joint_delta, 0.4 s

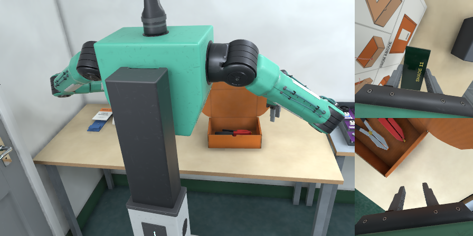R joints 27 47 -36 95 52 -92 -36, 548 -375 153, 0 0 -100, 90 -44 0, 41. L joints 41 55 -67 101 60 -78 -38, 510 332 123, -1 1 -100, -99 -14 0, 50. Torso joints 825. Base. Camera -790 -344 925, 82 29 -50, 29 -95 -9

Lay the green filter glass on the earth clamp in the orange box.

L517370471518438433626496 B500500500
